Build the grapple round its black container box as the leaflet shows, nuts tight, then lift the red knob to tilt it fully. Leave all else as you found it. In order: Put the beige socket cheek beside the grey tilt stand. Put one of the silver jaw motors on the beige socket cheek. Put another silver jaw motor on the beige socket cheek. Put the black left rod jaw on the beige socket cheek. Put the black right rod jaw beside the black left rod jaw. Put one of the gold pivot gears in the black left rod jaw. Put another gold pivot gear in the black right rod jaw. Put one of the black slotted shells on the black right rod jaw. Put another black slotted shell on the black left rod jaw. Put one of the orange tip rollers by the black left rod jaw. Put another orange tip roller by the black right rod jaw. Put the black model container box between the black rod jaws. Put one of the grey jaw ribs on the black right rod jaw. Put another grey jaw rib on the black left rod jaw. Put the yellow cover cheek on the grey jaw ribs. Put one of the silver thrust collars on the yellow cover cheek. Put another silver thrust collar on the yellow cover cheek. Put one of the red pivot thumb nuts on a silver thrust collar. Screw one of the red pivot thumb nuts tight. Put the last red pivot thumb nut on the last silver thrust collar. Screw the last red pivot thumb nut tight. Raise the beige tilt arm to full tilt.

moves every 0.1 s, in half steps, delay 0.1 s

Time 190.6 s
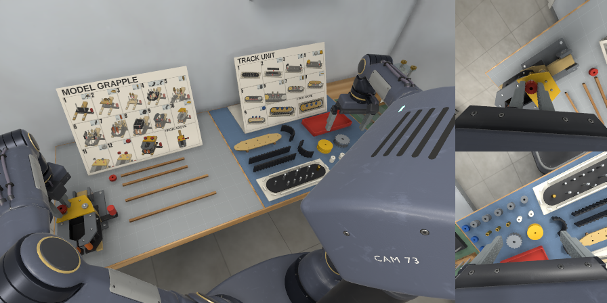C547 R612647418500600500400500494110e608579341 L403654337500600499553500585022e448588274

hold
L496502502502504500500
hold
L496502502502500502510
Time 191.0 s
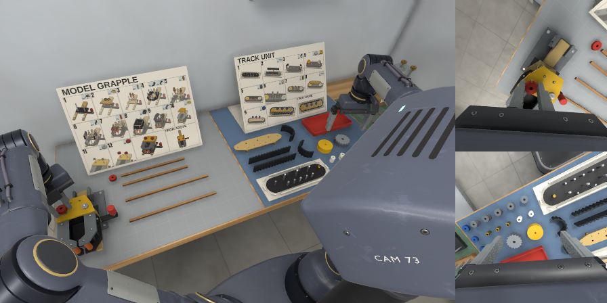C547 R612647418500600500400500494110e608579341 L403654337501600499562500579022e447588274

L496502502502500502507
hold
hold
L500498498500492500500
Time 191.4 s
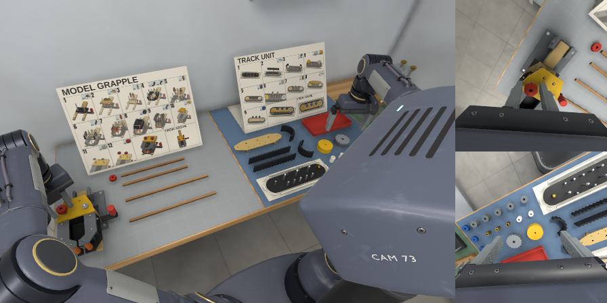C547 R612647418500600500400500494110e608579341 L402655338500600500561500579029e447588274

L502496496500452500500
L502498498500410500500
L502498498500390500500
L500498498500388500500
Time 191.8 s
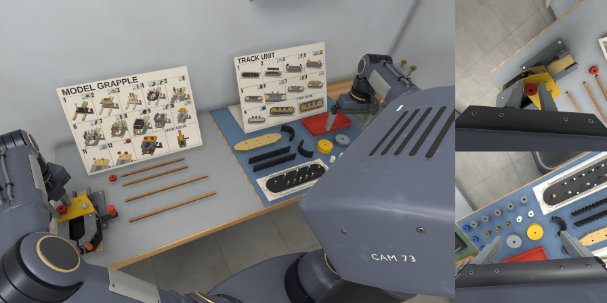C547 R612647418500600500400500494110e608579341 L402655338500600500499500600029e449587275

L500498498500388500500
L500500498500386500500
L502500498500388500500
L502498498500388500500
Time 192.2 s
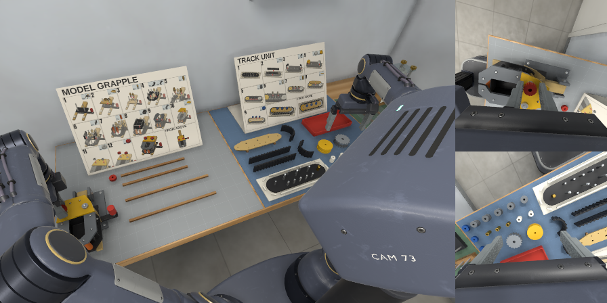C547 R612647418500600500400500494110e608579341 L402655338500600500430500571029e451586277

L500498498500388500500
L500498498500384500500
L502498498500386500500
L502498498500386500500
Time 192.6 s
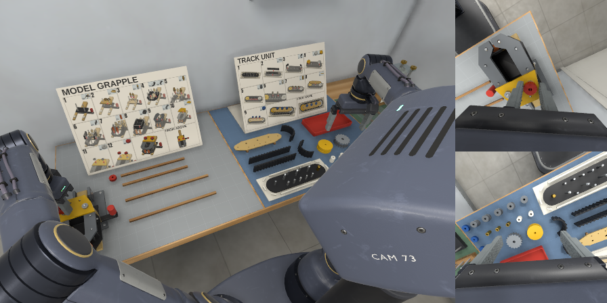C547 R612647418500600500400500494110e608579341 L402655338500600500402500482029e452585278

L500498500500388500500
L500500500500390500500
L500500498500388500500e500502504
L502498498500386500500
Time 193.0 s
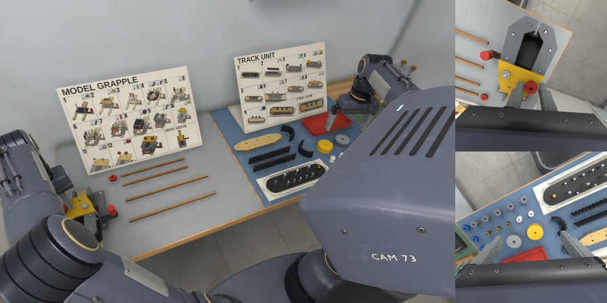C547 R612647418500600500400500494110e608579341 L402655338500600500449500414029e454584279

L500498496500388500500
L502498498500386500500
L502500498500388498500
L500500498500386500500
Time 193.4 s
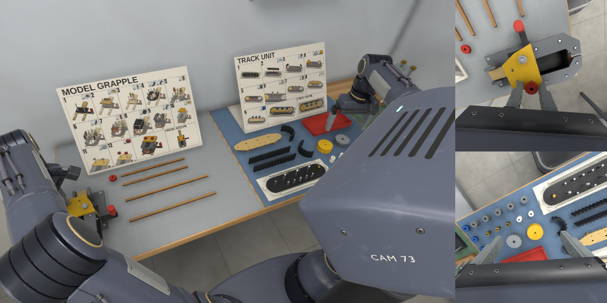C547 R612647418500600500400500494110e608579341 L402655338500600500533500406029e455584281

L500498498500388500500
L502498498500388500500
L500498498500388500500
L500500498500388500500
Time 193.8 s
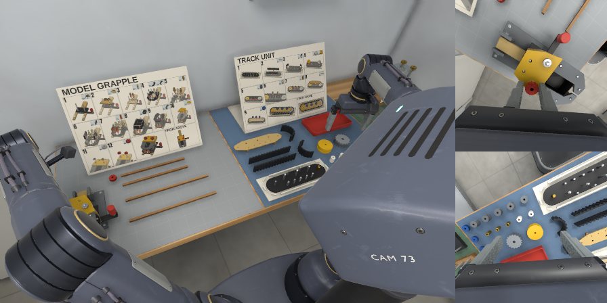C547 R612647418500600500400500494110e608579341 L402655338500600500593500464029e456583283

L500500498500386500500
L502498498500388500500
L502498500500386502500
L500498498500396502471
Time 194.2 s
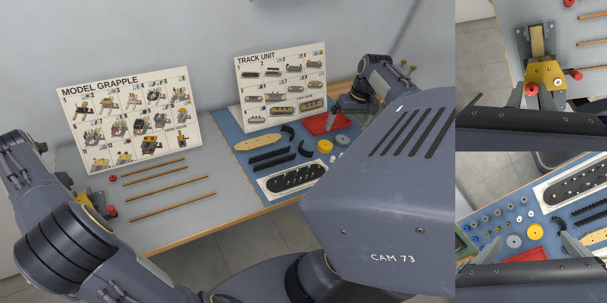C547 R612647418500600500400500494110e608579341 L402655338500600500593500537029e458582285

L500498498500434500500
hold
hold
hold
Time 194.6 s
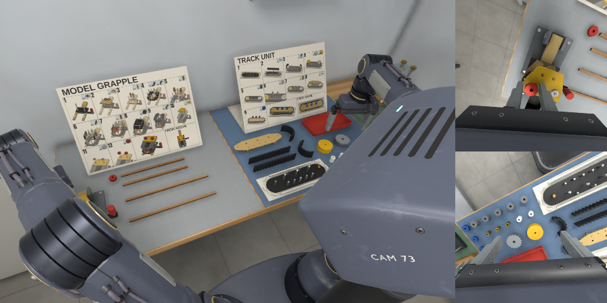C547 R612647418500600500400500494110e608579341 L402655338500600500578500562023e459582285

hold
L500500498500508500500
L500500498500548500500
L500500498500592500500
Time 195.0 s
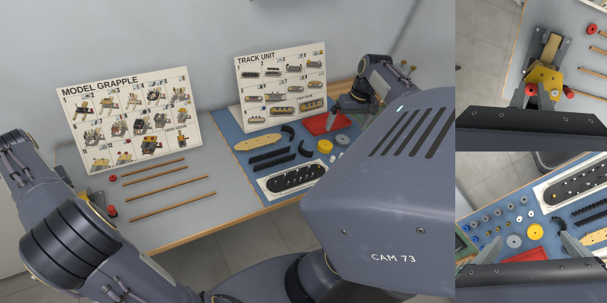C547 R612647418500600500400500494110e608579341 L402655338500600500592500540022e458582285

L500500498502614500500
L500500498502614500500
L498500498500616500500e487504487
L498500498500614500500
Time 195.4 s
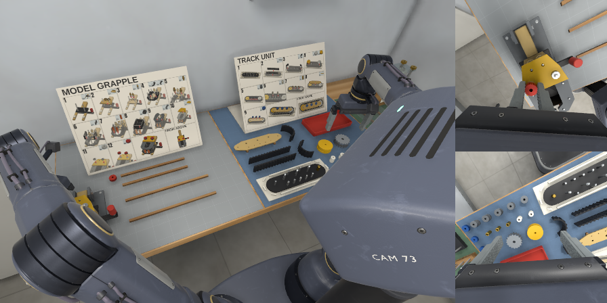C547 R612647418500600500400500494110e608579341 L403655338500600500590500456022e457583283

L498500498502618500500
L496500498502616500500
L496500498500616500500
L496500498500614502500
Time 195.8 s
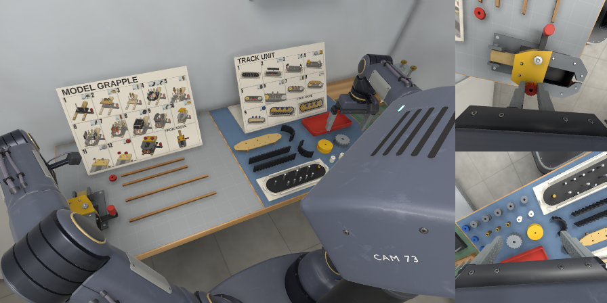C547 R612647418500600500400500494110e608579341 L403655338501600500534500406022e455583281

L496500500500616502500
L496500500500614500500
L496500500502614500500
L496500502502614500500
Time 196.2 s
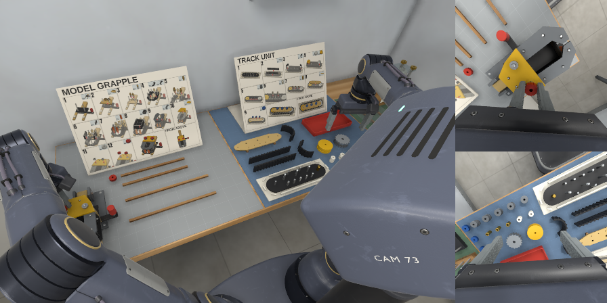C547 R612647418500600500400500494110e608579341 L403655337501600499449500414022e454584280

L496500502502618502500
L496500502502618502500
L496500502502616500500
L498500502502616500500
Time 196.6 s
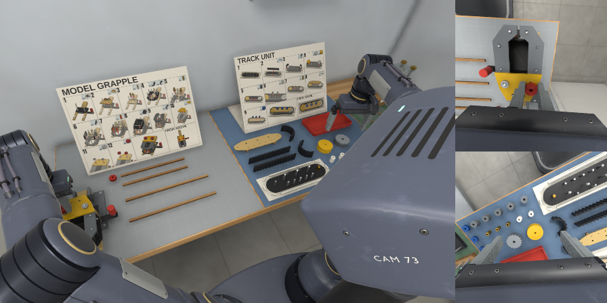C547 R612647418500600500400500494110e608579341 L403655337501600499401500485022e452585279

L498500502502616500500
L498500502502618500500
L500500502502618500500
L500500502502616500500e487508489
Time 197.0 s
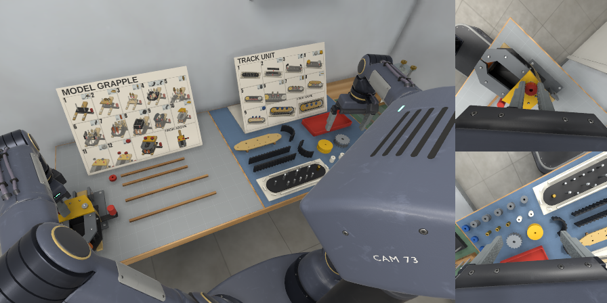C547 R612647418500600500400500494110e608579341 L402655337500600499426501567022e451586277

L500500502502614500500
L500500502502616498500
L500500502502618498500
L500500500502616500500
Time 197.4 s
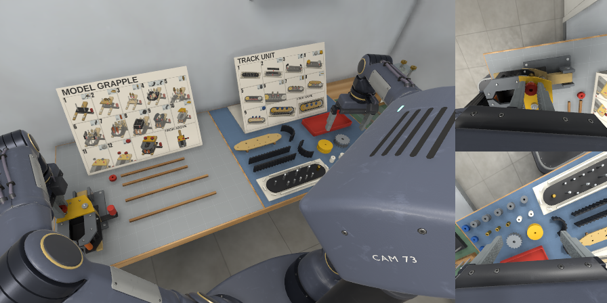C547 R612647418500600500400500494110e608579341 L402655338500600499505501600022e448587275

L500500500502614500500
L500500500502608500500
L500500500502568500500
L500500498502524500500
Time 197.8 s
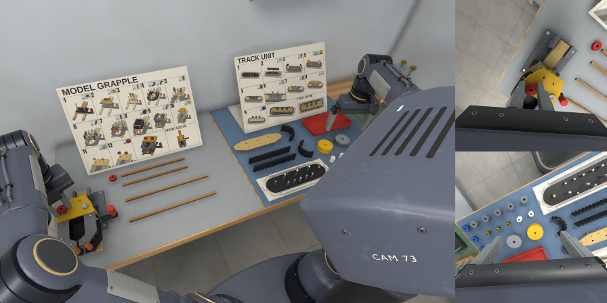C547 R612647418500600500400500494110e608579341 L402655338500600500569500572022e447588274

hold
hold
L500498498500500500510
L500498498500500500507
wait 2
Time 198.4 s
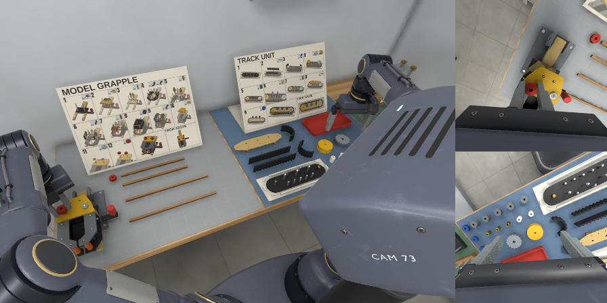C547 R612647418500600500400500494110e608579341 L402655338500600500571500571031e447588274

hold
hold
L502500498500492500500
L502500498500450500500
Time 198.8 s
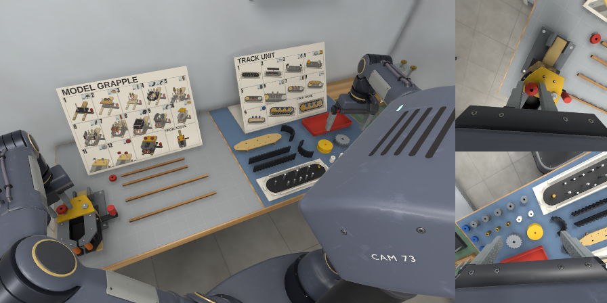C547 R612647418500600500400500494110e608579341 L402655338500600500569500572029e447588274

L502498500500406500500
L500498500500388500500
L500498498500386500500
L500498498500386500500
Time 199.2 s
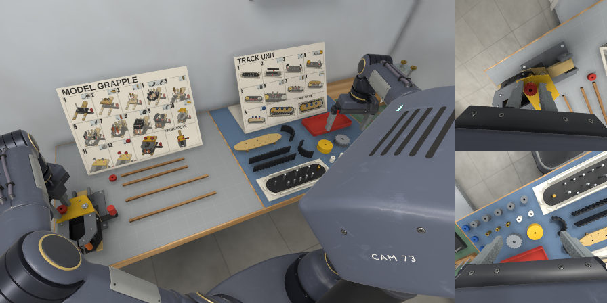C547 R612647418500600500400500494110e608579341 L402655338500600500498500600029e449587276

L502500498500384500500
L502500498500382500500
L502498498500382500500
L500498498500386500500
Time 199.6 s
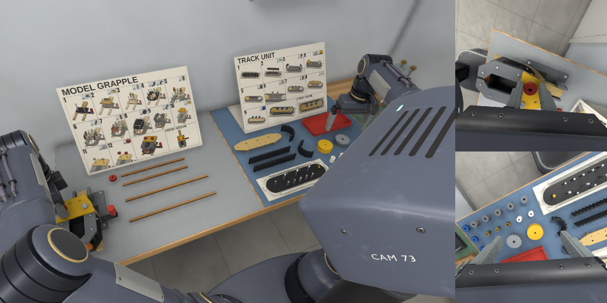C547 R612647418500600500400500494110e608579341 L402655338500600500421500561029e451586277

L500498498500384500500
L500498498500386500500
L502498498500384500500e502500502
L502498498500384500500
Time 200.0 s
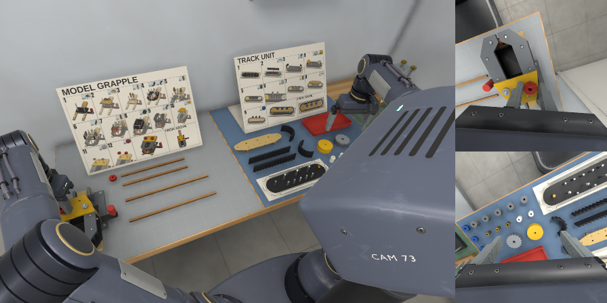C547 R612647418500600500400500494110e608579341 L402655338500600500403500477029e452585278

L500500498500386500500
L500500500500384500500
L500498498500384500500
L500498498500384500500
